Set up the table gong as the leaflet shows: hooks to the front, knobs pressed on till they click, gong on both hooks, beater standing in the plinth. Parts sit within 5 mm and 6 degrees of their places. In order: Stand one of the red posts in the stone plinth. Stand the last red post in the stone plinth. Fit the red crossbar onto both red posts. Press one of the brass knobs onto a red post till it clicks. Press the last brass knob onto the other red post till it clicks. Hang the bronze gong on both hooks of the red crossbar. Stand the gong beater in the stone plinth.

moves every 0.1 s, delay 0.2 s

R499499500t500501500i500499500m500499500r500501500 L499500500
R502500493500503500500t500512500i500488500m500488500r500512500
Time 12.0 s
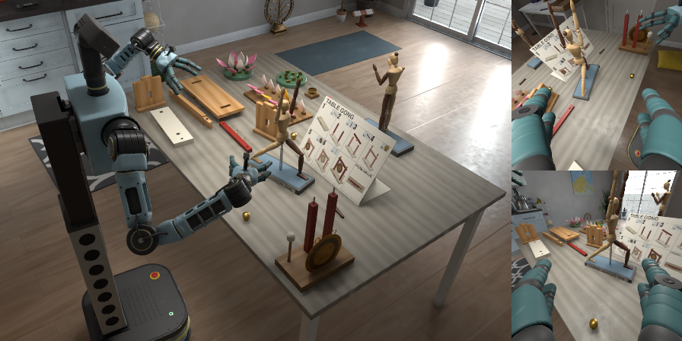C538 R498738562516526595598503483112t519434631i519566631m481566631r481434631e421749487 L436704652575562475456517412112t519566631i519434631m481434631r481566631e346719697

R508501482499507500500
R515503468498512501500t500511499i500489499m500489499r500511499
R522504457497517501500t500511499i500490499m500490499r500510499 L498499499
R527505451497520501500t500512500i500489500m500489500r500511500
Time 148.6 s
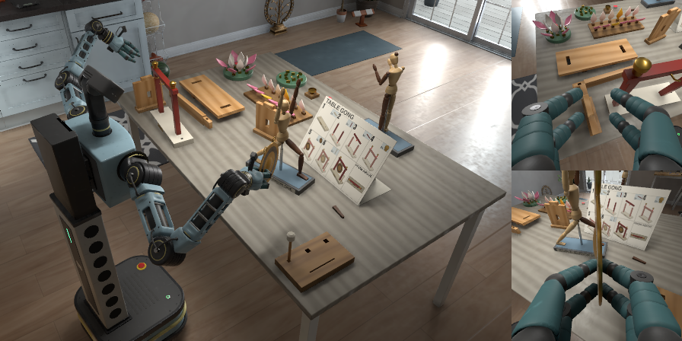C538 R509745557542548578588500453000t518496630i519508631m481508630r481497629e434771494 L355736776570568521529500404034t518525631i519475631m481475631r481525631e299737701

B498505497
R498498499502500499500 B493514493
B488525487
R494495501501500499500t500533473i500453449r500541458 B483534483
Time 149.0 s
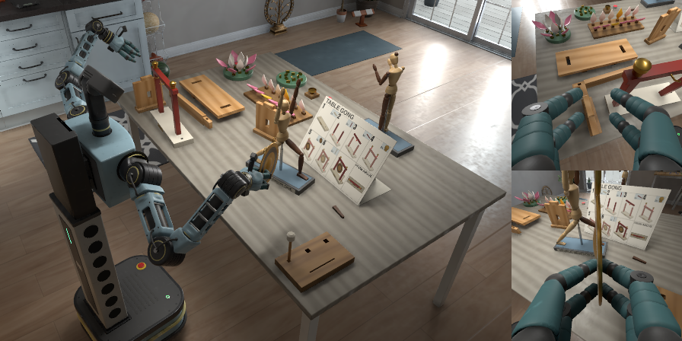C538 R508745557542547578588501452000t518496630i519508631m481508630r481497629e433771495 L356735777570569521528500404034t518525631i519475631m481475631r481525631e299737702

B479543479
B476549475
B474554472
B473558471
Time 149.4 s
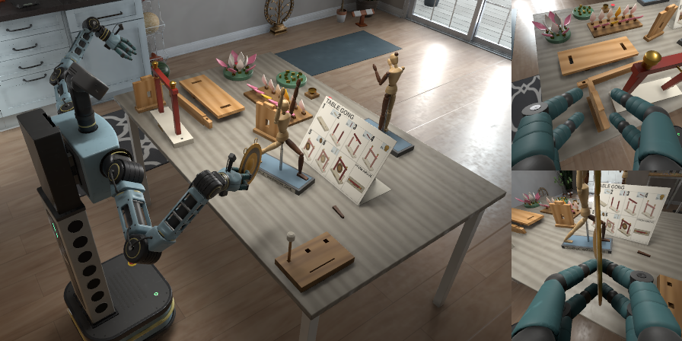C538 R489745555546547575585501447000t518496630i519508631m481508630r481497630e414772497 L349736783571568517523500403034t518525631i519475631m481475631r481525631e290737710

R498498500 B472560471
B472559470
B473557471
B475553473
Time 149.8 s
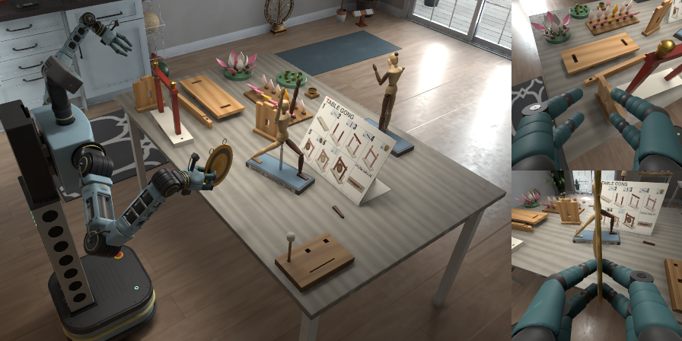C538 R460745555553547571580501440000t518496630i519508631m481508630r481497630e381772503 L341736795572568510514500401034t518525631i519475631m481475631r481525631e276737727

B478547477
B481539480
B485531484
B489522489
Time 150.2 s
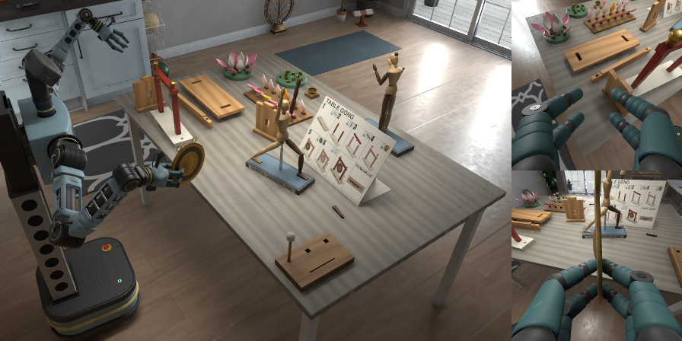C538 R435744558558547567575500434000t518496630i519508631m481508630r481497630e351771512 L335736806573568505506500400034t518525631i519475631m481475631r481525631e265737743

B494511494
hold
hold
hold
